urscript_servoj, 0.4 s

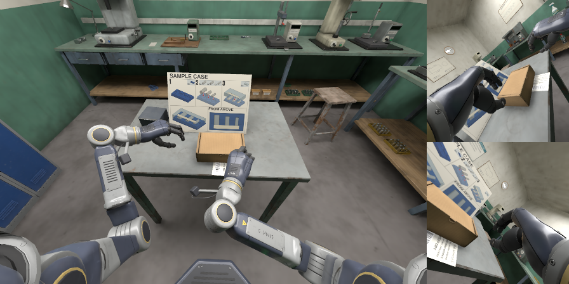R joints 26 21 -91 111 -65 -96 56, 457 -89 134, 64 -43 -63, 69 -5 73, 20, tips 15 29 125, 23 64 126, 6 64 125, -10 41 66, -21 39 59. L joints 15 30 9 92 67 -95 -58, 524 159 155, 30 -49 -82, -41 71 -58, 30, tips 15 -25 124, 24 -69 125, 6 -69 125, -10 -41 66, -21 -39 59. Torso joints 552. Base. Camera 107 4 594, 69 2 -72, 3 -100 0
servoj([0.4618, 0.3651, -1.5951, 1.9336, -1.1410, -1.6689, 0.9793]) # right
rq_move(201) # right
set_thumb([0.015, 0.029, 0.125]) # right
set_index([0.023, 0.064, 0.126]) # right
set_middle([0.006, 0.064, 0.125]) # right
set_ring([-0.010, 0.041, 0.066]) # right
set_little([-0.021, 0.039, 0.059]) # right
servoj([0.2561, 0.5295, 0.1603, 1.6021, 1.1635, -1.6610, -1.0208]) # left
rq_move(176) # left
set_thumb([0.015, -0.025, 0.124]) # left
set_index([0.024, -0.069, 0.125]) # left
set_middle([0.006, -0.069, 0.125]) # left
set_ring([-0.010, -0.041, 0.066]) # left
set_little([-0.021, -0.039, 0.059]) # left
set_torso([0.552])
set_base([0.000, 0.000, 0.0000])

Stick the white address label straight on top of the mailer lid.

servoj([0.4580, 0.3706, -1.5835, 1.9236, -1.1305, -1.6612, 0.9830]) # right
set_middle([0.006, 0.065, 0.125]) # right
servoj([0.2539, 0.5371, 0.1579, 1.5845, 1.1594, -1.6550, -1.0262]) # left
rq_move(177) # left
set_thumb([0.015, -0.024, 0.124]) # left
set_index([0.023, -0.070, 0.125]) # left
set_little([-0.021, -0.039, 0.060]) # left
set_base([-0.028, 0.004, 0.0035])
